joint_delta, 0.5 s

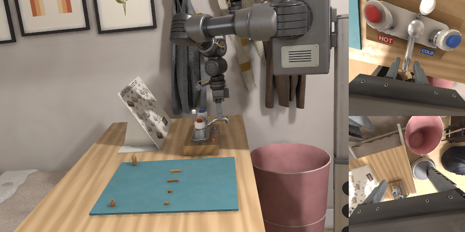R joints 150 57 -131 128 -82 31 -132, 380 -400 410, -1 0 -100, -97 -23 0, 110. L joints 91 -10 -113 99 -67 -3 35, 393 -43 124, 0 0 -100, 29 -96 0, 36. Torso joints 925. Base. Camera -57 1492 575, 38 -89 -26, -92 -37 -10

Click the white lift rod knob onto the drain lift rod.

L490499493493504492494475 B500500500
